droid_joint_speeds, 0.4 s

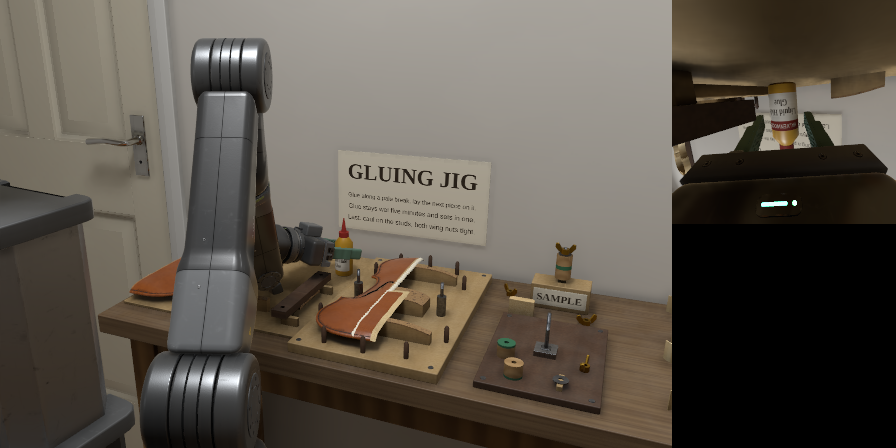R joints -27 43 108 -118 57 -27, 637 138 53, 88 -39 -27, 41 91 -1, 56. Torso joints 302. Base. Camera -416 -460 507, 82 48 -31, 50 -86 -1

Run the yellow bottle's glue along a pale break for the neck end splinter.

[0.02, 0.01, -0.02, -0.02, -0.01, 0.00, 0.49, 0.000, 0.000, 0.000, 0.000]
